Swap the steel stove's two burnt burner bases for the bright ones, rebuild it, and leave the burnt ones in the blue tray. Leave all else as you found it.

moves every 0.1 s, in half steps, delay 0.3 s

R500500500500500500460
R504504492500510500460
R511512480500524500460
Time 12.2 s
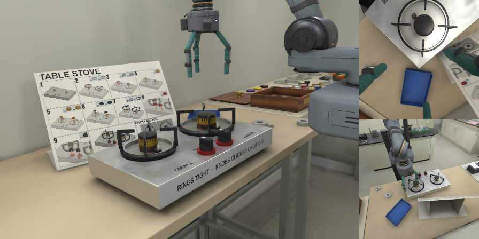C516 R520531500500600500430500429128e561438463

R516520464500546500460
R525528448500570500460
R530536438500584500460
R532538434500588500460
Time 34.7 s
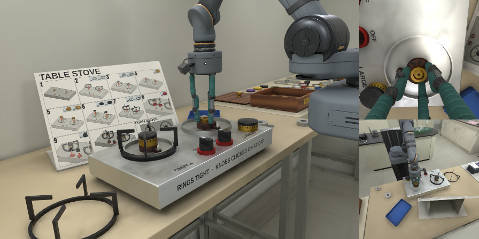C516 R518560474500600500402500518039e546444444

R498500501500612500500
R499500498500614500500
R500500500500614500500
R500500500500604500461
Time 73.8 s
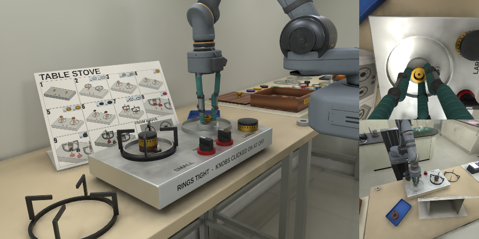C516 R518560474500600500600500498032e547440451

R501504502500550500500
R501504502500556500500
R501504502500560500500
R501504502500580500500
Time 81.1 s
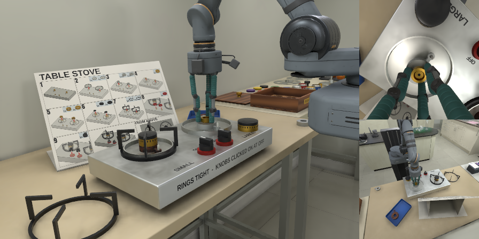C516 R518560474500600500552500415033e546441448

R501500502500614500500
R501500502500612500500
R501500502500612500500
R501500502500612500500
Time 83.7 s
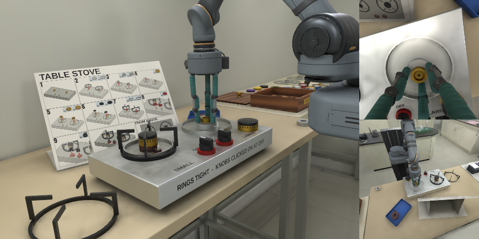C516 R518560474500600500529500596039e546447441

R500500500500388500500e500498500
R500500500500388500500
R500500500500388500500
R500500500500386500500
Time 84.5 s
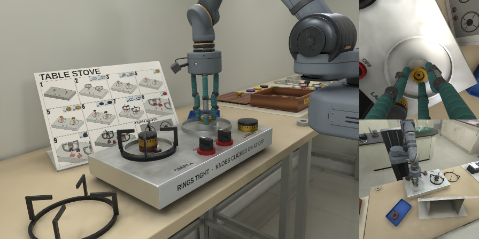C516 R518560474500600500412500548039e546445442

R500500500500388500500
R500500500500388500500
R500500500500388500500
R498500501500388500500
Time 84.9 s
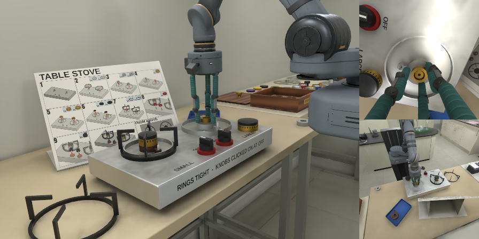C516 R518560474500600500406500467039e546444444

R500500500500388500500
R500500500500388500500
R502500499500388500500e501500504
R501500502500388500500
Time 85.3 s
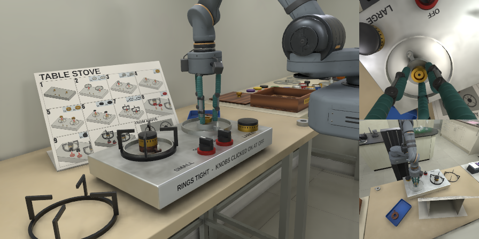C516 R518560474500600500461500408039e546442446

R500500500500388500500
R500500500500388500500
R500500500500388500500
R500500500500386500500
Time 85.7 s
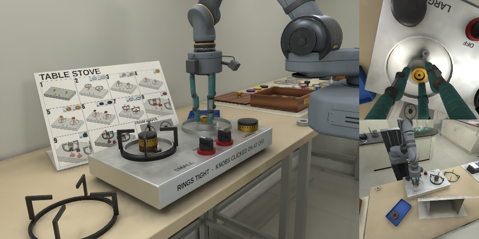C516 R518560474500600500542500409039e546442447

R500500500500394500461
R500500500500430500500
R500500500500470500500
R502500499500492500500
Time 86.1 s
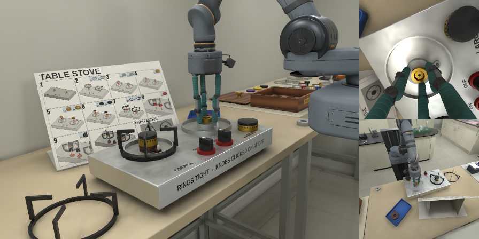C516 R518560474500600500595500470039e547441450

hold
hold
hold
hold
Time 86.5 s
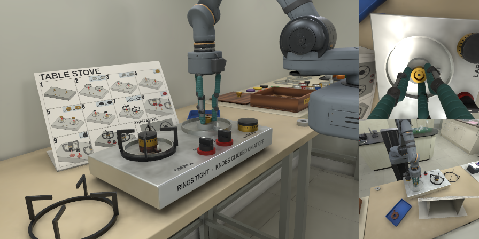C516 R518560474500600500600500503033e547441451

R501500502499546498500
R501500502499592498500
R501500502500612500500
R501500502500612500500
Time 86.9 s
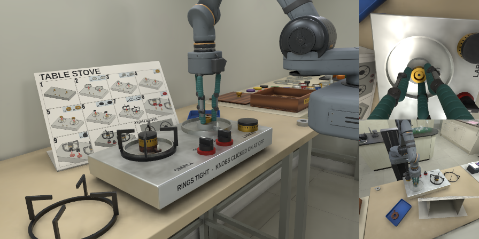C516 R518560474500600500600500503032e547440451

R501500502500612500500e494506485
R501500502500612500500
R501500502500612500500
R501500502500612500500
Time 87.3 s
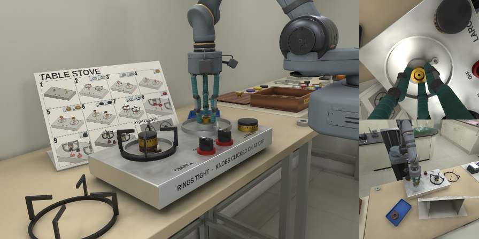C516 R518560474500600500576500434032e547441449

R501500502498612501500
R501500502498614501500
R501500502500614500500
R501500502500612500500
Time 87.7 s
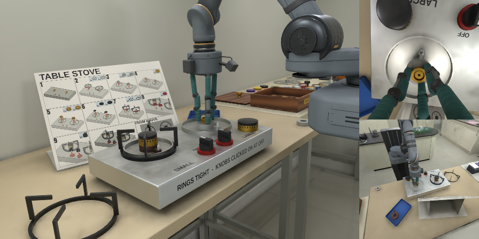C516 R518560474500600500502500400032e546442446

R501500502500612500500
R501500502500612500500
R501500502500612500500
R501500502500612500500
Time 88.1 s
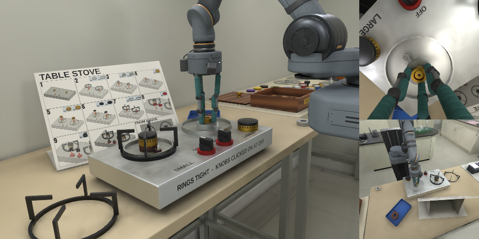C516 R518560474500600500427500431032e546443445

R501500502500612500500
R501500502500612500500
R501500502500614500500e502510489
R501500502500614500500
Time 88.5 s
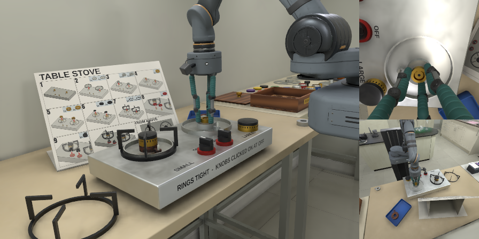C516 R518560474500600500400500508032e545444443

R500500500500612500500
R500500500500612500500
R500500500500612500500
R500500500500606500510
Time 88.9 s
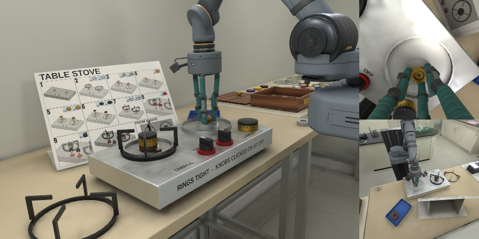C516 R518560474500600500439500579032e546446442

R500500500500570500507
R500500500500530500500
R500500500500508500500
hold
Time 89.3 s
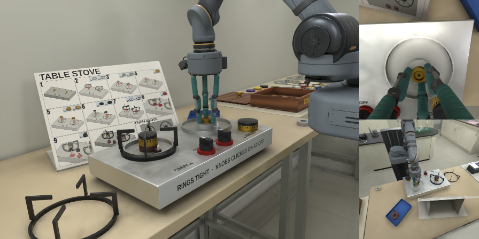C516 R518560474500600500516500599032e546447440

hold
hold
R500500500500500500500
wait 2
R500500500500454500500
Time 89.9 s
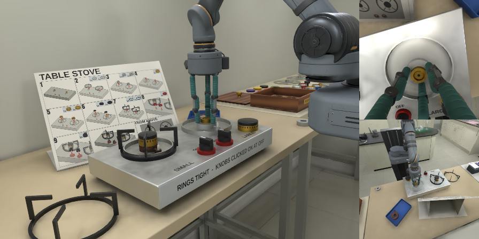C516 R518560474500600500529500596039e546447440

R500500500500408500500
R500500500500390500500
R498500501500388500500
R500500500500388500500
R500500500500388500500
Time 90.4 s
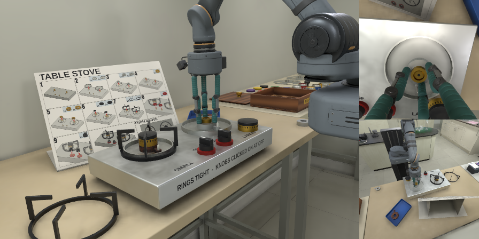C516 R518560474500600500487500599039e546447441

R500500500500388500500
R500500500498386501500
R500500500498386501500e502498503
R500500500500388500500
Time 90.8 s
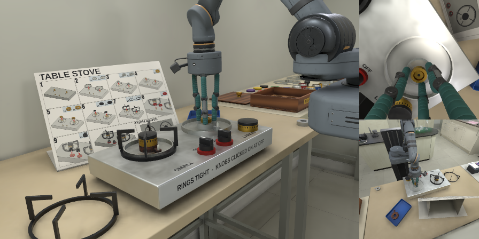C516 R518560474500600500418500557039e546445442

R502500499500388500500
R500500500500388500500
R500500503500388500500
R500500500500388500500
